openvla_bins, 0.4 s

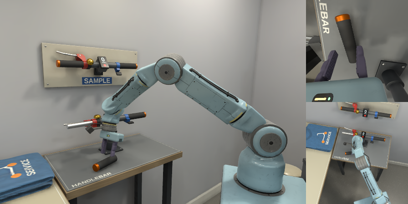R -212 212 869, -18 98 -11, -85 -10 52, 45. Base. Camera 410, 2 -99 -16

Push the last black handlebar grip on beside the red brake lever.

124 150 126 128 128 128 175 128 128 128
